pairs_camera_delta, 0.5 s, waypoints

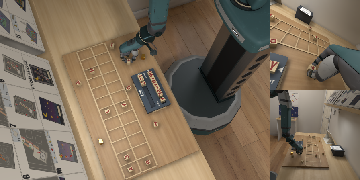R -31 -137 1329, -2 52 85, -100 -2 -1, 6, tips 15 31 125, 16 59 126, 7 44 71. Base. Camera 1206, 2 -39 -92

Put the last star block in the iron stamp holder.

position x=+0 y=+1 z=+3 rotation rx=-23.4 ry=+4.3 rz=+24.7 grip=-4 thumb thumb_x=+0 thumb_y=+3 thumb_z=+0 index index_x=+1 index_y=-3 index_z=+0 middle middle_x=+0 middle_y=+0 middle_z=+0 | base forward=+0 left=+0 turn_left=+0.0
